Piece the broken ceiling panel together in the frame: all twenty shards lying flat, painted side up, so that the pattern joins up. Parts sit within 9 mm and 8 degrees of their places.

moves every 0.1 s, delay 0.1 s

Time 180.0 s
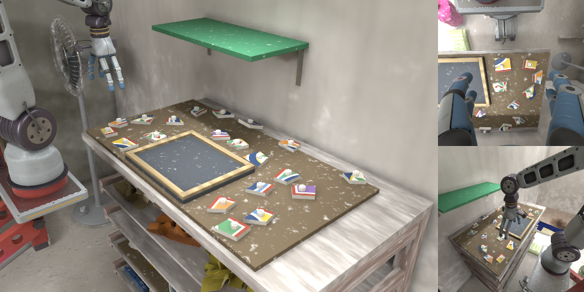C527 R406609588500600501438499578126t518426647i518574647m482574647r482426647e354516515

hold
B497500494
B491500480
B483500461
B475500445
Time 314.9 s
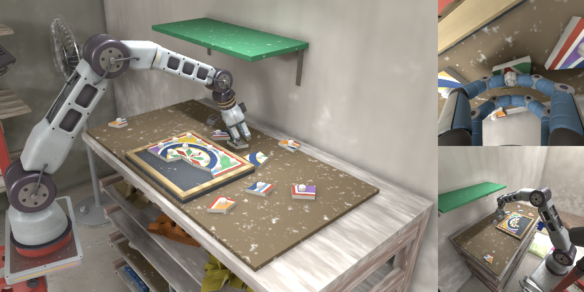C527 R523662584536593509476500597014t518486630i518515630m482506629r482494629e422572533

R478472482
R465476471500501500500
R461483466500510500500
R467490470499524500500
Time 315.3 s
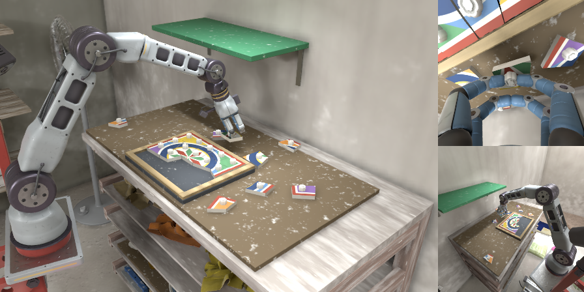C527 R512652575537593509477500597014t518486630i518515630m482506629r482494629e409563525

R476495476499534501500
R481496479499539500500
R482496480499541500500
R482497483499542500500
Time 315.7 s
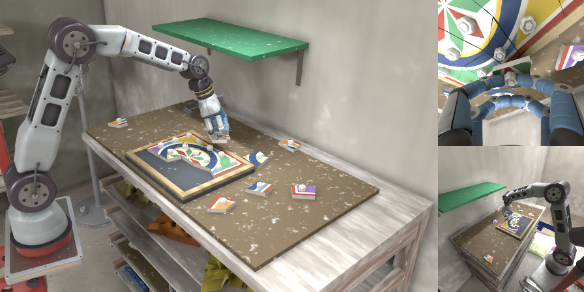C527 R502649565537593491523500597014t518486630i518515630m482506629r482494629e403560524

R483497483500542500500
R483498484500541500500
R483498485500541500500
R482498486499541501500
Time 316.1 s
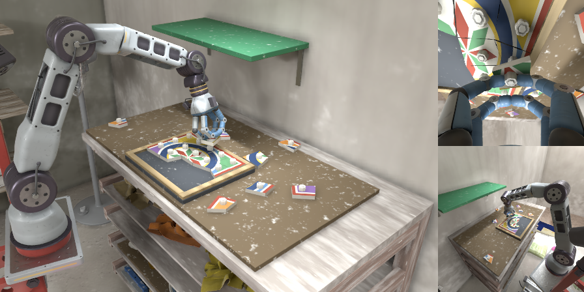C527 R495648557526593473572500569014t518486630i518515630m482506629r482494629e404561526

R482497486500541500500
R481498487500541500500
R481499488500541500500
R481500489500541501500
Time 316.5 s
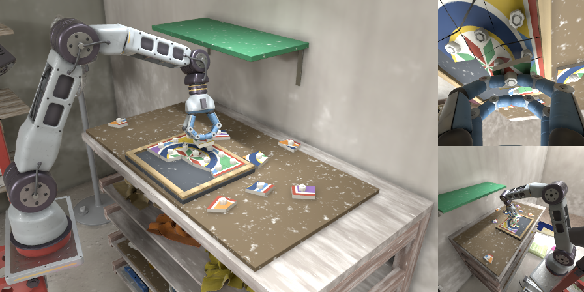C527 R487647552507593464598500519014t518486630i518515630m482506629r482494629e407562526

R481500488500541500500
R481501489500541500500
R481502491500541500500
R481503491500541500500
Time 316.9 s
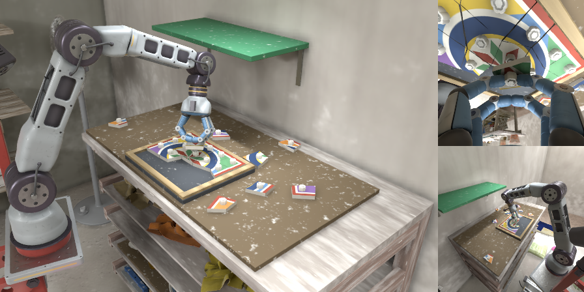C527 R478648547486593467593501463014t518486630i518515630m482506629r482494629e409562524

R480504491500540500500
R479505490500540500500
R481508491500538500500
R484510492500533500500
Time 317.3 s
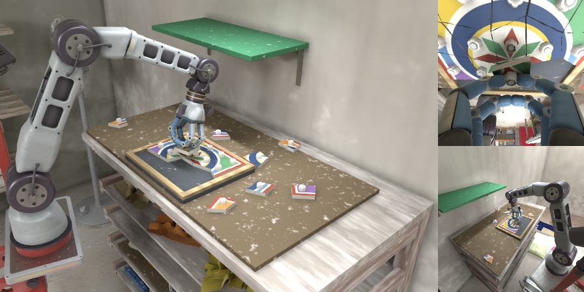C527 R470650544470593480558501419014t518486630i518515631m482506629r482494629e407561519

R489511495500524500500
R493511497500513500500
R496510498500505500500
hold
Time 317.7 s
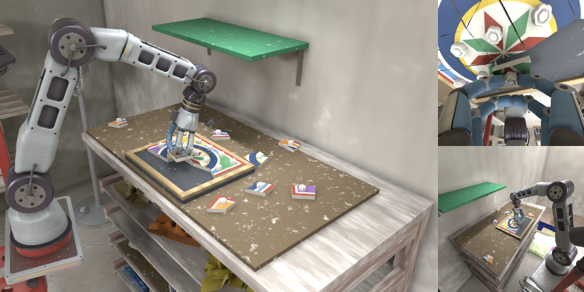C527 R465654542465593489532501405014t518486630i518515631m482506629r482494629e406560517

R500501500
hold
hold
R499502500500498500500
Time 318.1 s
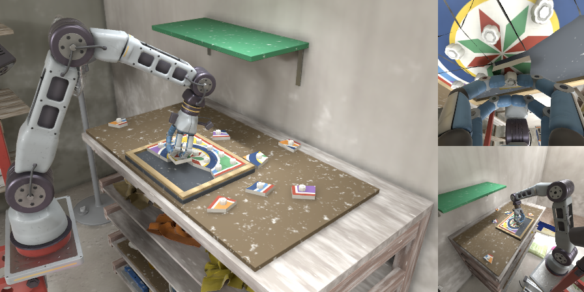C527 R465655542466593489532501405014t518486630i518515630m482506629r482494629e406560517

R499504499499496500500
R499506499
R500508500500498500500
R500509501
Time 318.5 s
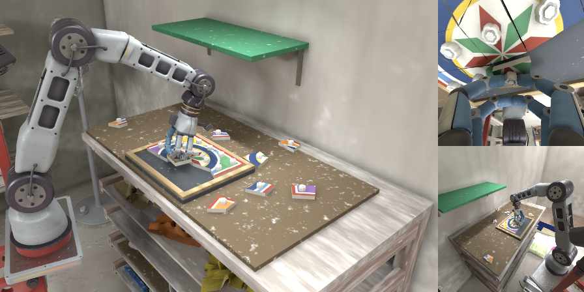C527 R465657542466593487536500407014t518486630i518515630m482506629r482494629e407560518

R501509502
R501507501
R500505501
hold
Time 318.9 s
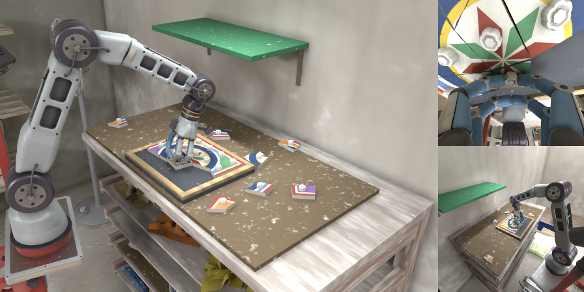C527 R465660543466593488536501407014t518486630i518515630m482506629r482494629e408561518

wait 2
R500500500t500505498i500491496m500492496r500508496
Rt500500501i500499500m500499500r500501500
R500499500t500499500i500501500m500501500r500499500
R500498500
R500493500t500499499m500501499r500499499
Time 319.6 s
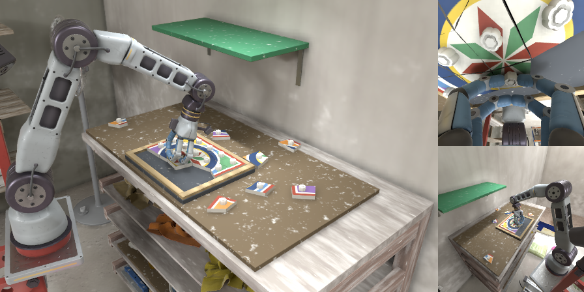C527 R465660543466593488536501407017t518484631i518517631m482507630r482493630e408561518

R502488501500501500500t500499499i500501499m500501499r500499499
R511481503500505500500t500495500i500504500m500505500r500495500
R523478505500511500500t500492501i500508500m500512501r500488501
R537482509499520500500t500491501i500510500m500516501r500484501
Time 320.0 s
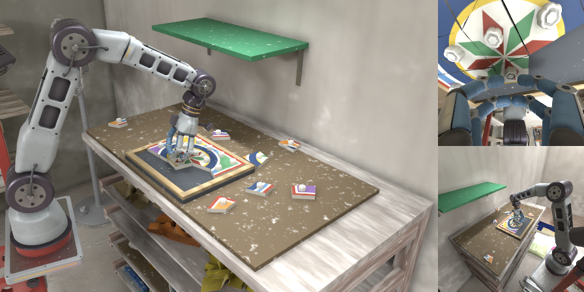C527 R468654543466593489532501405022t518481631i518519631m482510629r482490630e409561518

R547490512499528500500r500487501
R551500513500533501500t500498500i500503500r500492500
R550506513500535500500
R548512513500536500500t500501499i500498500
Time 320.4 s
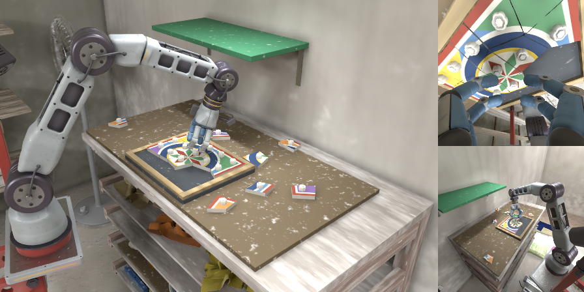C527 R486651548463593503493500400037t518474631i518527631m482524630r482476631e424570519

R547515513500536500500r500499500
R547514512500536500500
R549511512500536500500
R551505512500535500500
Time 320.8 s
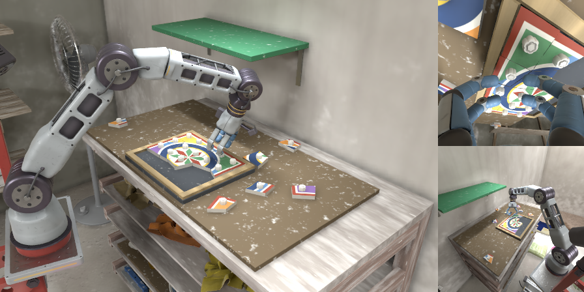C527 R506656554468593520446500416035t518475630i518525631m482525630r482475630e438580519

R552503512500532500500
R548501510500527499500
R541502509500521499500
R529503506500513499500
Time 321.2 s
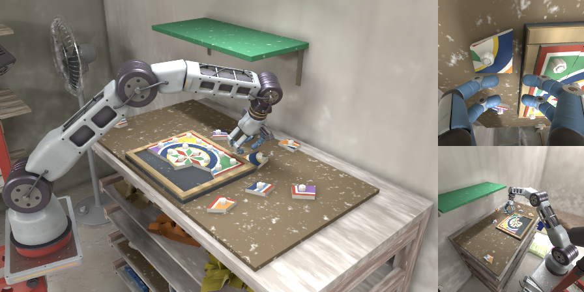C527 R526657558479593531416499445035t518475630i518525631m482525630r482475630e449592519

R518505504
R508503501
hold
R500499500
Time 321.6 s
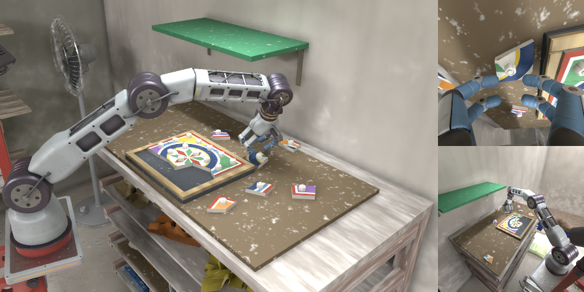C527 R533658560482593532412500452035t518475630i518525631m482525630r482475630e452597519

hold
hold
R500505501t500503500i500497500m500497500r500503500
R500510501t500505500i500495500m500495500r500505500
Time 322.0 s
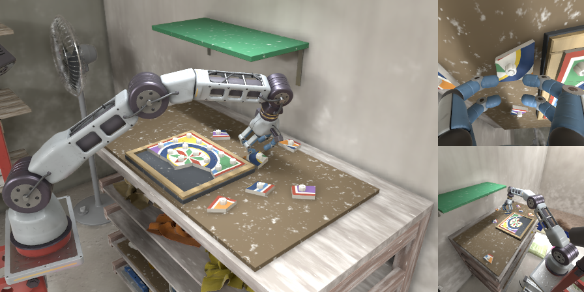C527 R533658560482593533412500452034t518475630i518525631m482525630r482475630e452597519

R499513501i500495500
R499511500t500503500i500495500m500495500r500505500
R500508500t500502500i500495500m500495500r500505500
R500506500t500502500i500495500m500495500r500505500
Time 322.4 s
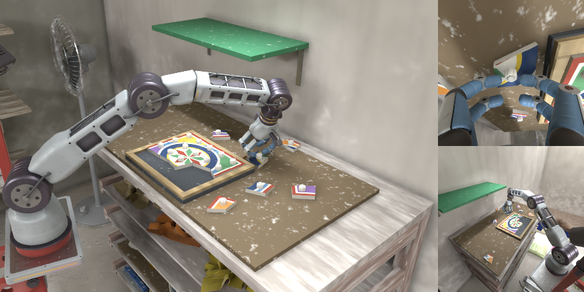C527 R533663560482593533412500452024t518480630i518520631m482519630r482481630e452597520

Rt500503500i500495500m500495500r500505500
Rt500504500i500495500m500495500r500505500
Rt500504500i500495500m500495500r500505500
Rt500499500i500501500m500495500r500505500
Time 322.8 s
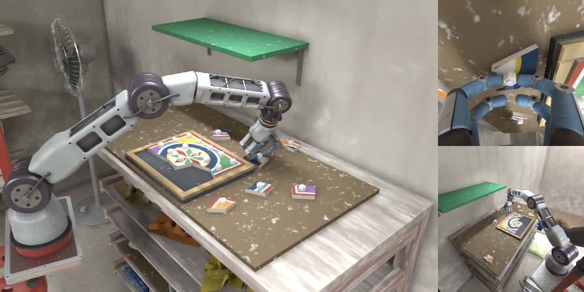C527 R533664560482593533412500452017t518482631i518515631m482513630r482486630e452597520

Ri500501499m500495500r500505500
Rm500495500r500505500
Rm500495500r500505500
Rt500502500m500498500r500502500
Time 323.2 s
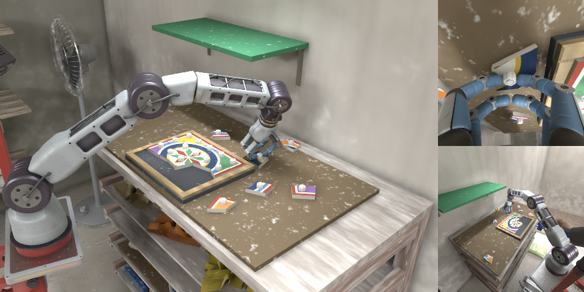C527 R533664560482593532412500452019t518481631i518516631m482508631r482492631e452597520

Rt500507498i500493497m500495497r500505497
Rt500511496i500487494m500489493r500511493
Rt500512494i500483491m500486490r500514490
hold
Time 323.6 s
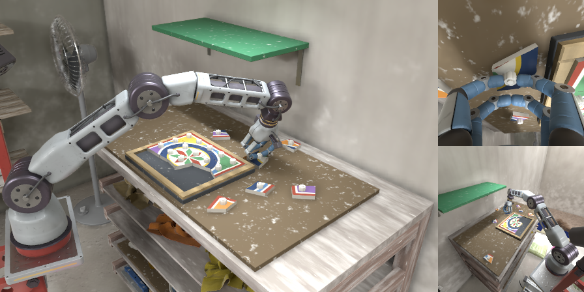C527 R533664560482593533412500452014t518484631i518515630m482506630r482494630e452597520

Rt500511494i500483491m500486491r500514491
R500496500
R500491500
R497481499500498500500
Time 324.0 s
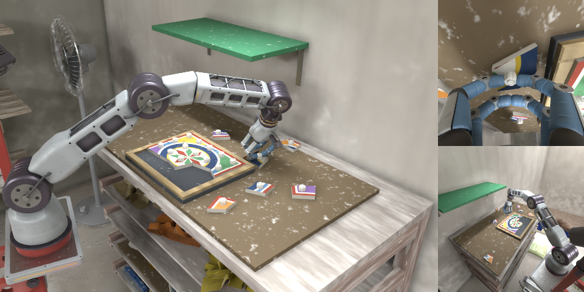C527 R533663560482593533412500452014t518485631i518515630m482506630r482494630e452597520

R491472496500492500500
R480467490500483500500
R466471484500474501500
R456478480501467501500
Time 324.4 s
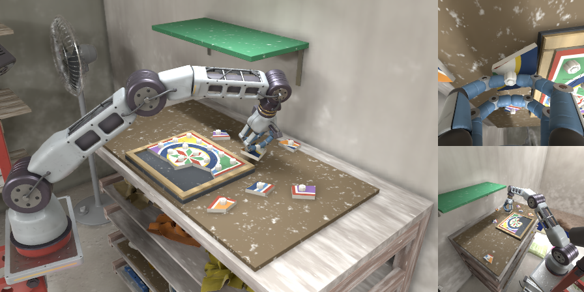C527 R527652557477593529421500439014t518485631i518515630m482506630r482494630e448591519

R453486478500464501500
R453493477500462501500
R454497477500461500500
R455498476500461500500
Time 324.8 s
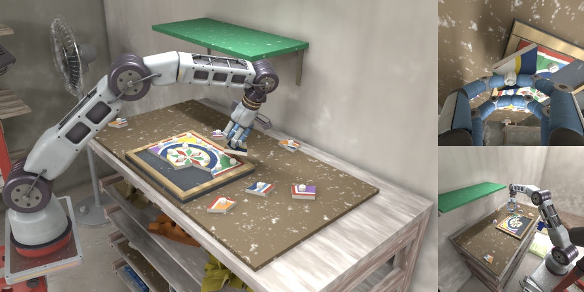C527 R508647548466593515461500408014t518485631i518515630m482506630r482494630e436579518

R455499476500461500500
R455502475499461501500
R454504475499462501500
R457507477500466500500
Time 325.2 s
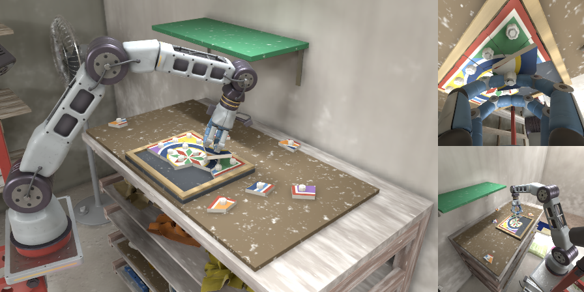C527 R489648538463593495514500401014t518485631i518515630m482506630r482494630e422568517

R462512480500472500500
R473515485500480500500
R485515492500489500500
R494511497500496500500
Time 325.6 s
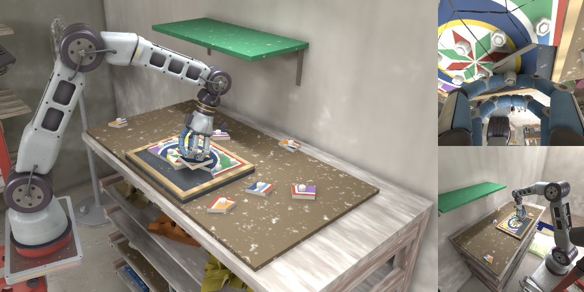C527 R476653530467593482547500412014t518485631i518515630m482506630r482494630e412562515

hold
hold
hold
R500501499500503500500
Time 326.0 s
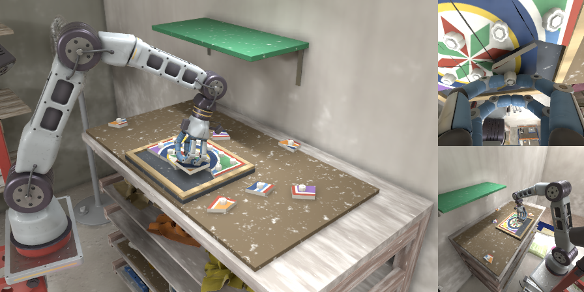C527 R475655530468593482549500413014t518485631i518515630m482506630r482494630e412562515

R500503499499505499500
R500506499
R500507500500502500500
R500508500
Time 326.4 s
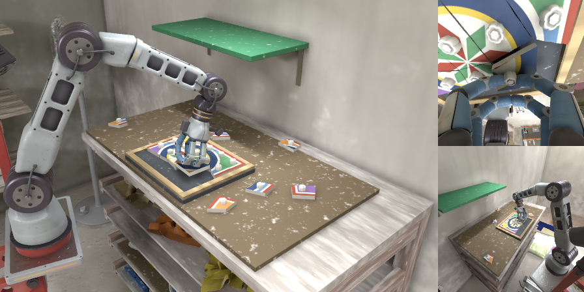C527 R475657530467593483544499410014t518485631i518515630m482506630r482494630e412562515

R500508501
R500507502
R500506502
hold
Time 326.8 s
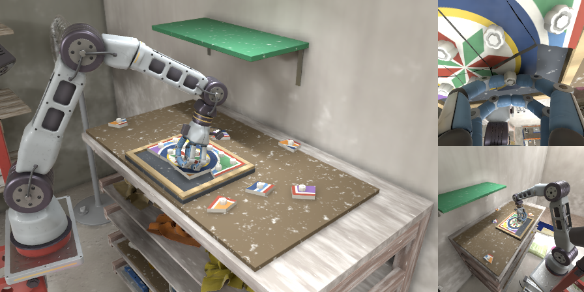C527 R475660530467593483544499410014t518485631i518515630m482506630r482494630e414563516

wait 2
Rt500506497i500491496m500492496r500508496
R500499500t500501500i500499500m500499500r500501500
Rt500499500i500501500m500501500r500499500
R500497500
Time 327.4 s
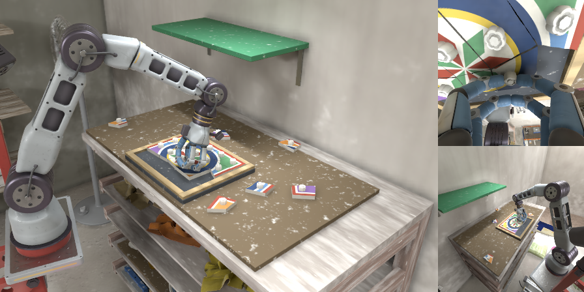C527 R475660530467593483544499410016t518484631i518516631m482506630r482493630e414563516

R500493500t500499499i500500499m500501499r500499499
R499487501t500499499i500500499m500501499r500499499
R492482509500497499500t500495500i500504500m500505500r500495500
R483479520501494498500t500493500i500508500m500512500r500488500
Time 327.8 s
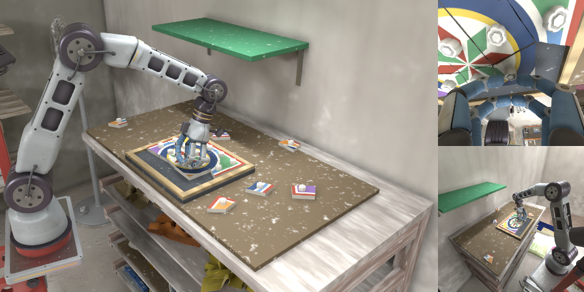C527 R474655531468593483545499411019t518482631i518517630m482508630r482491630e411562516

R472484535502489497500t500491501i500511500m500516501r500484501
R465492544502485497500i500508500m500514501
R460498549503482497500t500498500i500504500
R459501549504480496500i500500501
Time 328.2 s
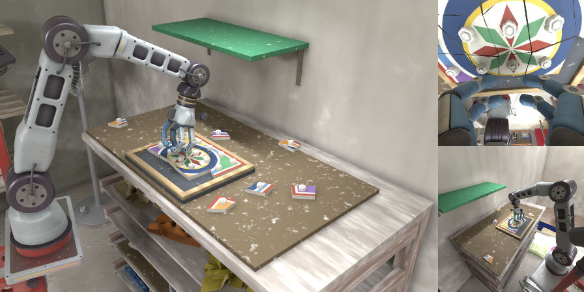C527 R461651548476595480561499421037t518473631i518527631m482524631r482476631e399558519

R460503549505479496500t500502499i500499500m500501500
R461504549505477496500r500499500
R462505549506477497500
R462505549507476497500i500499500
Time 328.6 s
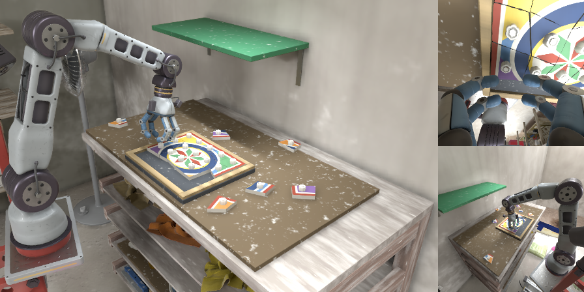C527 R446653568488597480583499444035t518475630i518526631m482525631r482475631e389555522

R463506549507476498500
R462506549507476498500
R463506549507476499500
R463505549507476499500
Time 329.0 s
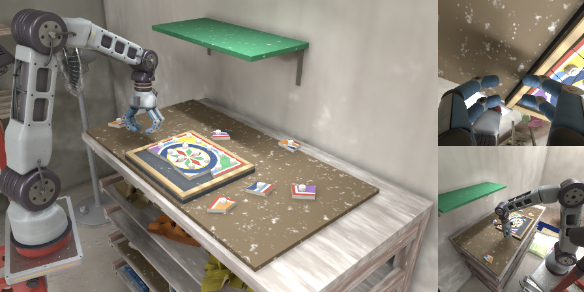C527 R431655588497599486597499475034t518475630i518525631m482525631r482475631e383555526

R463505551507477500500
R462504552507478500500
R462503552507480501500
R462502550506482501500
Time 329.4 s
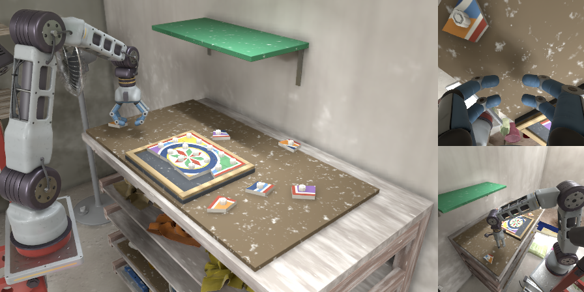C527 R416657609501600494600499506034t518475630i518525631m482525631r482475631e380557533

R467505545505485501500
R472506537504489501500
R482508524502494501500
R490509513501497501500
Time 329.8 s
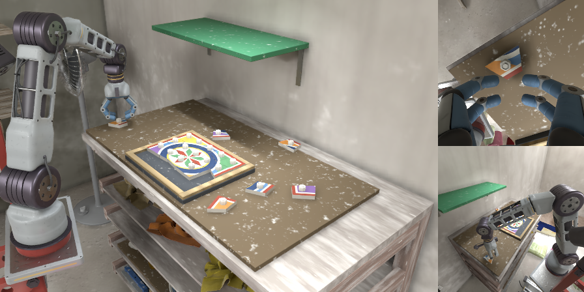C527 R404659624501600499597500522034t518475630i518525631m482525631r482475631e379559542

R497507505
hold
R500500500
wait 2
R500505499t500503500i500496500m500496500r500504500
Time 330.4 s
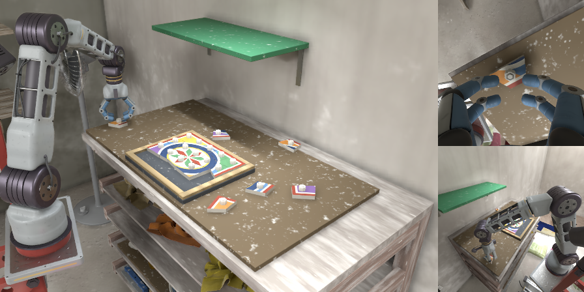C527 R403660625500600500597500523034t518475630i518525631m482525631r482475631e379560543

R500509499t500505500i500495500m500495500r500505500
R500512499i500495500m500495500r500505500
R500511500t500503500i500495500m500495500r500505500
R500508500t500502500i500495500m500495500r500505500
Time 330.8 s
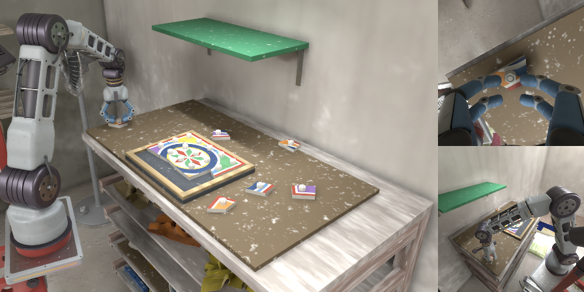C527 R403664625500600500597500523025t518480630i518520631m482520631r482479631e379561544

R500505500t500502500i500495500m500495500r500505500
Rt500503500i500495500m500495500r500505500
Rt500503500i500495500m500495500r500505500
Rt500499500i500500499m500495500r500505500
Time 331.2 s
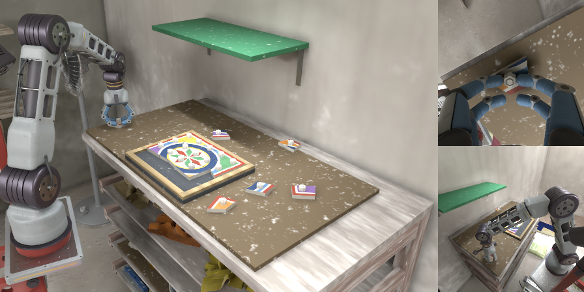C527 R403666625500600500597500523018t518482631i518515631m482515631r482485631e379561545

Rm500495500r500505500
Rm500495500r500505500
Rm500495500r500505500
Rm500495500r500505500
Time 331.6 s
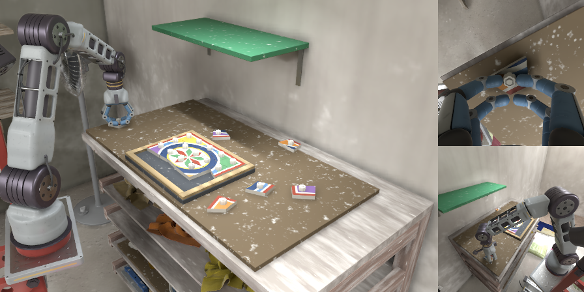C527 R403666625500600500597500523019t518481631i518516630m482509631r482491631e379561545

Rt500504499i500497499m500497498r500503498
Rt500509497i500491496m500492495r500508495
Rt500512495i500485493m500487491r500513491
Rt500512495i500484492m500486491r500514491
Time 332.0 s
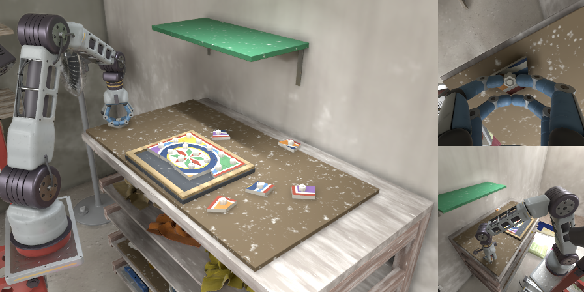C527 R403666625500600500597500523015t518483630i518515630m482506630r482494630e379561545

Ri500484492m500486491r500514491
Rt500511494
R500497500i500483491
R500492500
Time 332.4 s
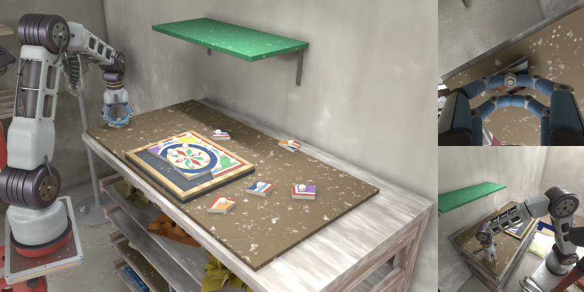C527 R403666625500600500597500523014t518484631i518515630m482506630r482494630e379561545

R502482498
R505472493
R514467482
R525470469500501500500
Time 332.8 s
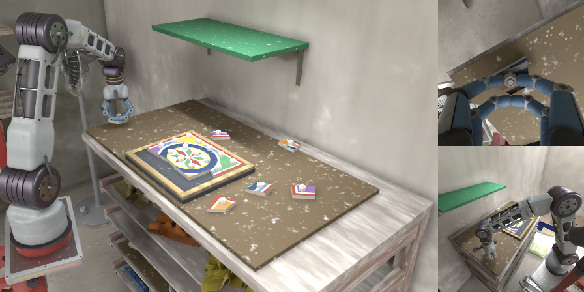C527 R404657623500600500597500523014t518484631i518515630m482506630r482494630e378558539

R535478458
R539487453500501500500
R540494451500501500500
R539498450
